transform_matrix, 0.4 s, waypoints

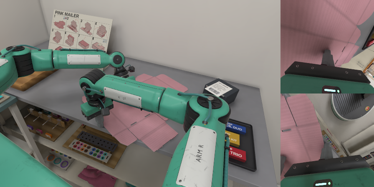R 468 160 864, 1 -1 -100, -95 32 -2, 0. L 645 124 866, -16 -51 -85, -9 -85 52, 0. Base. Camera 99 -220 1423, 69 38 -61, 51 -86 4
right matrix: -0.322 -0.947 0.012 0.468 -0.947 0.322 -0.013 0.160 0.008 -0.015 -1.000 0.864; gripper: 0.000
left matrix: 0.983 -0.094 -0.161 0.645 -0.163 -0.847 -0.506 0.124 -0.089 0.524 -0.847 0.866; gripper: 0.000
base: 0.000 0.000 0.000

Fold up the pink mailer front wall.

right matrix: -0.324 -0.915 0.239 0.473 -0.946 0.311 -0.092 0.158 0.010 -0.256 -0.967 0.876
left matrix: 0.982 -0.090 -0.169 0.643 -0.163 -0.852 -0.497 0.125 -0.100 0.515 -0.851 0.857
